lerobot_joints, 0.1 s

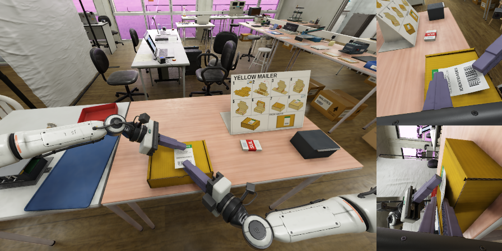R joints 52 44 -112 127 128 56 -161, 401 5 896, 75 63 -18, -21 -3 -98, 13. L joints 72 46 -93 95 -56 34 -62, 490 25 892, 11 -82 -57, -99 -13 -1, 0. Torso joints 368. Base. Head 0 44. Camera 151 0 1341, 72 0 -70, 0 -100 0
{"right_j1.pos": 51.9, "right_j2.pos": 43.6, "right_j3.pos": -111.7, "right_j4.pos": 127.4, "right_j5.pos": 128.5, "right_j6.pos": 56.2, "right_j7.pos": -161.3, "right_grip.pos": 10, "left_j1.pos": 72.0, "left_j2.pos": 45.9, "left_j3.pos": -93.2, "left_j4.pos": 95.3, "left_j5.pos": -55.7, "left_j6.pos": 34.1, "left_j7.pos": -62.4, "left_grip.pos": 0, "t1.pos": 367.7, "forward.pos": 0.0, "left.pos": 0.0, "turn_left.pos": 0.0, "pan.pos": 0.1, "tilt.pos": 44.1}

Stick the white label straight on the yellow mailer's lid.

{"right_j1.pos": 54.3, "right_j2.pos": 50.2, "right_j3.pos": -113.4, "right_j4.pos": 129.4, "right_j5.pos": 123.4, "right_j6.pos": 48.1, "right_j7.pos": -156.9, "right_grip.pos": 10, "left_j1.pos": 71.8, "left_j2.pos": 44.3, "left_j3.pos": -92.2, "left_j4.pos": 91.6, "left_j5.pos": -54.6, "left_j6.pos": 36.4, "left_j7.pos": -63.9, "left_grip.pos": 0, "t1.pos": 367.5, "forward.pos": 0.1, "left.pos": -0.1, "turn_left.pos": 0.0, "pan.pos": 0.1, "tilt.pos": 44.1}
